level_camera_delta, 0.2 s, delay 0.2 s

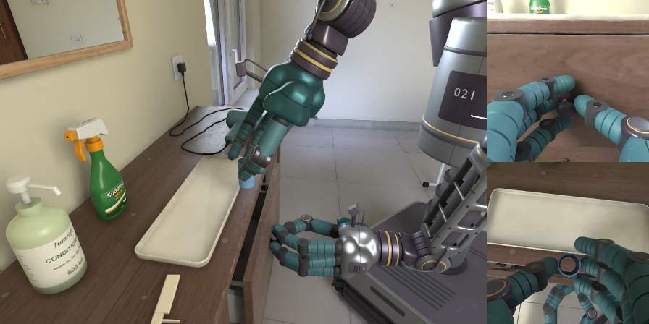R 1 315 587, -50 87 6, 10 -1 99, 35, tips 0 -31 232, 37 23 233, 0 32 236, -37 22 233. L 79 550 590, -98 5 21, 21 0 98, 24, tips 0 25 231, 37 -2 230, 0 -27 235, -37 -5 234. Camera 645, -2 47 88, 100 4 0

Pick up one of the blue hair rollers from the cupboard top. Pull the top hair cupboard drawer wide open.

R501499500500500500485t500508497i500500500m500487496r500500500 L560500484500500500485t500482493i500500500m500517494r500508496
